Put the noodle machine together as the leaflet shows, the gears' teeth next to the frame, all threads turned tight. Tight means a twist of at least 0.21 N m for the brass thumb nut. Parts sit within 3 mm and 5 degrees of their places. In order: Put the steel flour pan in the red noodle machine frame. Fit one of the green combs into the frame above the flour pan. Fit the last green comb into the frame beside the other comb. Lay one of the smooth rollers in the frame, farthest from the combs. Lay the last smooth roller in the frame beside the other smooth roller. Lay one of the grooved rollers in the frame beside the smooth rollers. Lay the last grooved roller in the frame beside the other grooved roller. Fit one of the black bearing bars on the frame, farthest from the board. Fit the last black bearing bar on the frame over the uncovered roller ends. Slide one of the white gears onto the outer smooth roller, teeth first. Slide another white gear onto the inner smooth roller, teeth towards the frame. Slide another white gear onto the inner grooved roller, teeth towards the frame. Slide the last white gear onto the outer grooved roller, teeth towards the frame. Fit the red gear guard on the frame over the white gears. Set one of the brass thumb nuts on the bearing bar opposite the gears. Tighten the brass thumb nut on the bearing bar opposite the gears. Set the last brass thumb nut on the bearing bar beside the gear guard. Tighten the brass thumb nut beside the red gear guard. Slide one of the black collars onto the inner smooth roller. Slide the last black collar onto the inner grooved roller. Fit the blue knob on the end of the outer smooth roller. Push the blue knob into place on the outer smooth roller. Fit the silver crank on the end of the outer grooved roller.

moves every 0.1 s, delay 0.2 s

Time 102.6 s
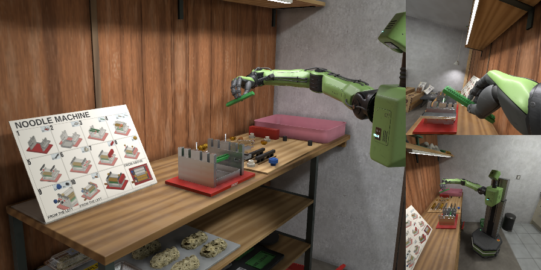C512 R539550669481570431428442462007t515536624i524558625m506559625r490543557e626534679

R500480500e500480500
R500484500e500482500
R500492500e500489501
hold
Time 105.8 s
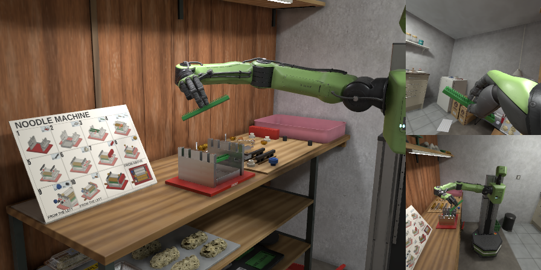C512 R500539539537570439478443421007t515536624i524558625m506559625r490543556e553522609

hold
R491504492497506503500
R481510484494512506500
R471515477491518509500
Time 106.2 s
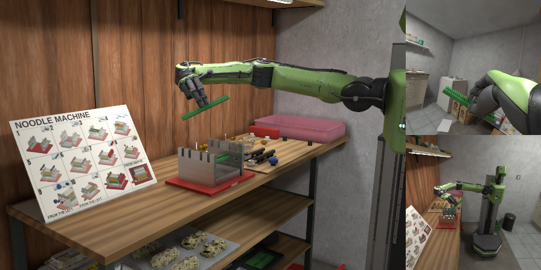C512 R500539539537570438477442422007t515536624i524558625m506559625r490543556e553522609

R465517474490523510500
R459518473491528511500
R457520474492532511500t501518493i498490496m500491496
R459520479494534510500
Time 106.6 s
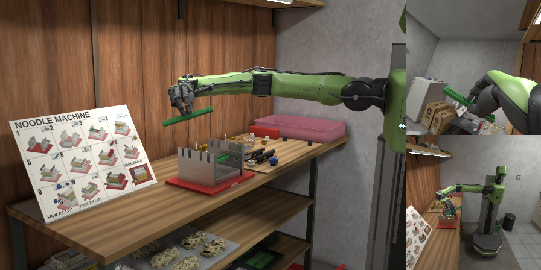C512 R486545529508564423466430438007t515536624i524558625m506559625r490543556e553530611

R463521484497536508500
R470522490500536505500
R479524495502535502500
R489526500505534499500
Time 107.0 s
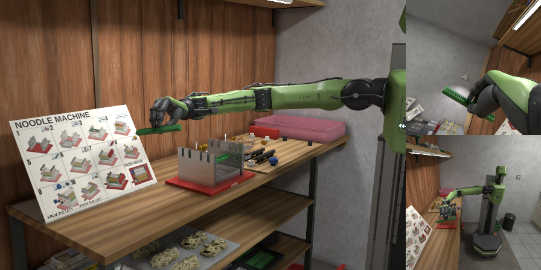C512 R468554521463557427451421464007t514536624i524557625m506559625r490543556e554544611

R498527504507532495500
R509528508509530492500
R517528510510528489500
R524527510511524487500
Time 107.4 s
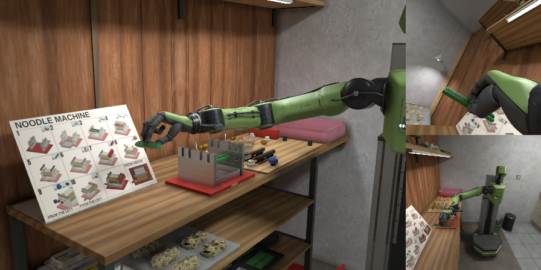C512 R464565523436564456435425485007t514536624i524557625m506559625r490543556e555560607

R529525509511520486500
R531521508510516486500
R530517507509513487500
R525513506507509489500t503519493i498491497
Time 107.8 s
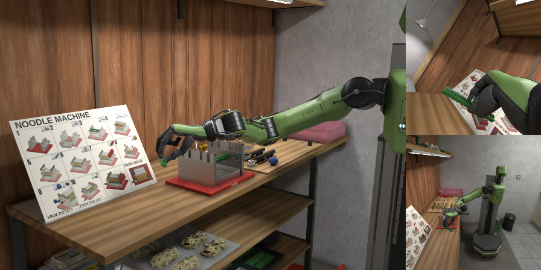C512 R472576528439578485422438497007t514536624i524557625m506559625r490543556e557572599

R519509505505506492500
R511505503503504495500
hold
hold
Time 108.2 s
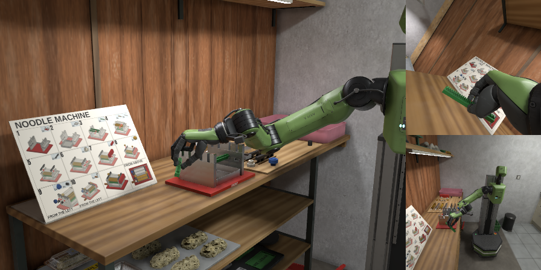C512 R484582531451587502413451503007t515536624i523558625m506559625r490543556e558578594

hold
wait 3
R500499499
hold
hold
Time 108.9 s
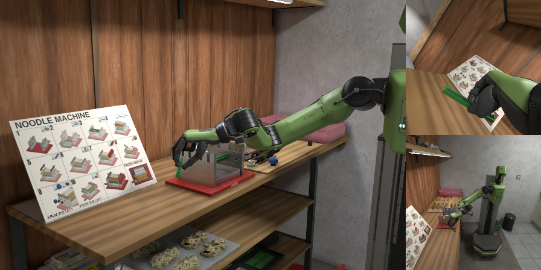C512 R485582531452588503412452504007t515536624i523558625m506558625r490543556e558579592

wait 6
R499513500501500497500
R497527501501501494500
R496536501501502493500
R496536501501502493500
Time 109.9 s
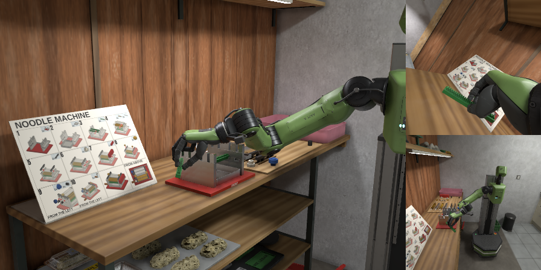C512 R485582531453588503412452504007t515536624i523558625m506558625r490543556e558580592

R497534501500501493500
R498531500500501495500
R499526500499500497500
R499521500499499498500
